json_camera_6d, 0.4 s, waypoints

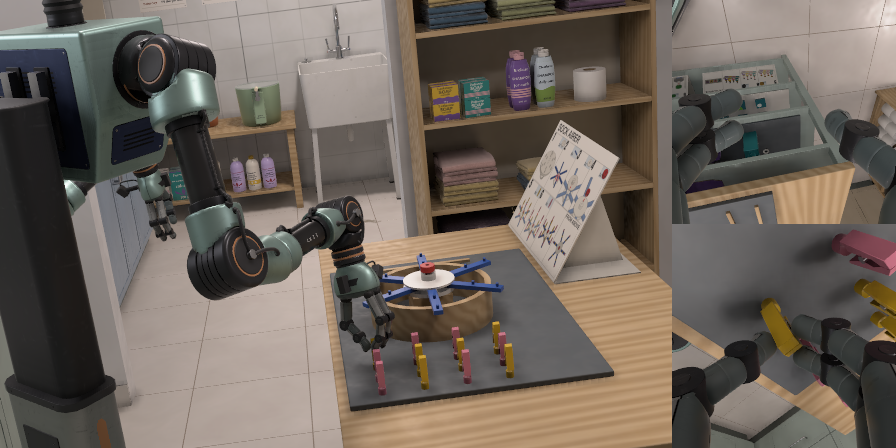R 64 215 1695, 26 97 2, 78 -20 -59, 9, tips 0 -13 145, 12 13 146, -12 13 146. L -389 5 2179, 27 84 47, 2 -49 87, 54, tips 0 36 145, 12 -35 147, -12 -35 146. Base. Camera 789, -12 -95 -30
{"right": {"position": [0.064, 0.215, 1.695], "rotation": [0.563, -0.171, 0.808, 0.785, -0.195, -0.588], "gripper": 0.009, "thumb": [0.000, -0.013, 0.145], "index": [0.012, 0.013, 0.146], "middle": [-0.012, 0.013, 0.146]}, "left": {"position": [-0.389, 0.005, 2.179], "rotation": [-0.962, 0.226, 0.150, 0.020, -0.491, 0.871], "gripper": 0.054, "thumb": [0.000, 0.036, 0.145], "index": [0.012, -0.035, 0.147], "middle": [-0.012, -0.035, 0.146]}, "base": [0.000, 0.000, 0.000]}

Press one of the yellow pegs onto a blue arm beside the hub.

{"right": {"position": [0.064, 0.213, 1.694], "rotation": [0.554, -0.169, 0.815, 0.790, -0.201, -0.579], "gripper": 0.007, "thumb": [0.000, -0.014, 0.145], "index": [0.012, 0.014, 0.147], "middle": [-0.012, 0.007, 0.146]}, "left": {"position": [-0.389, 0.005, 2.179], "rotation": [-0.963, 0.226, 0.150, 0.020, -0.492, 0.871], "gripper": 0.054, "thumb": [0.000, 0.036, 0.145], "index": [0.012, -0.036, 0.146], "middle": [-0.012, -0.036, 0.146]}, "base": [0.000, 0.000, 0.000]}
